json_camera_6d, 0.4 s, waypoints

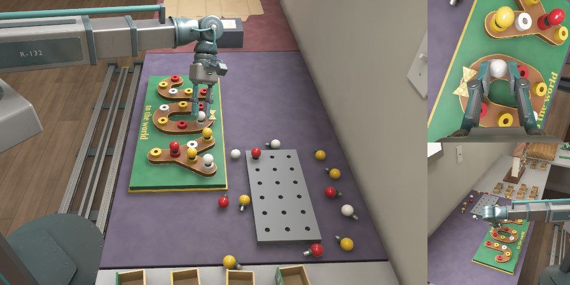R -37 -86 999, -9 99 14, -84 0 -55, 24. Base. Camera 1457, 0 -73 -69
{"arm": {"position": [-0.037, -0.086, 0.999], "rotation": [0.541, 0.163, -0.825, -0.836, -0.003, -0.548], "gripper": 0.024}, "base": [0.000, 0.000, 0.000]}

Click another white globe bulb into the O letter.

{"arm": {"position": [-0.037, -0.085, 1.000], "rotation": [0.541, 0.163, -0.825, -0.836, -0.003, -0.549], "gripper": 0.039}, "base": [0.000, 0.000, 0.000]}
